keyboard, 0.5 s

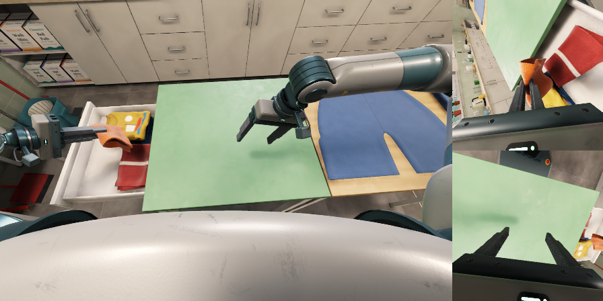R 97 498 296, -28 96 5, -96 -28 -8, 100. L -449 535 343, 56 64 53, -36 76 -54, 12. Base. Head 0 63. Camera 1466, 0 89 45, 100 0 0

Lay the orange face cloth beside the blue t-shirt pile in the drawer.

R> d52 r8 s11 j2 L> a44 f5 s13 k2 q16 j3 x4
